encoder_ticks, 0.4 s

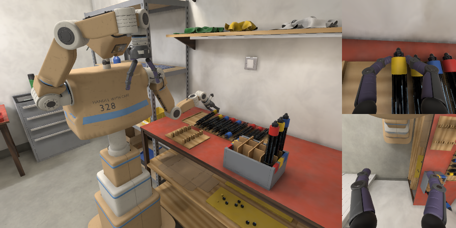R joints 154 -18 -138 56 69 96 -156, 282 33 1269, 0 0 -100, 0 100 0, 126, tips 0 -74 146, 0 74 147. L joints 4 19 84 90 -3 -64 102, 96 829 856, 11 70 -71, 99 0 16, 26, tips 0 21 145, 0 -22 146. Torso joints 517. Base. Camera 933 -395 1447, -69 61 -39, 67 74 -4
3797,1840,478,2684,2832,3141,269,126,0,-74,146,0,74,147,2097,2261,3009,3074,2008,1319,3212,26,0,21,145,0,-22,146,517,0,0,2048

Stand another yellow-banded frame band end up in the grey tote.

3798,1840,477,2684,2833,3140,270,126,0,-74,146,0,74,147,2000,2317,2859,3136,2153,1212,3222,11,0,-7,133,0,18,124,517,0,0,2048
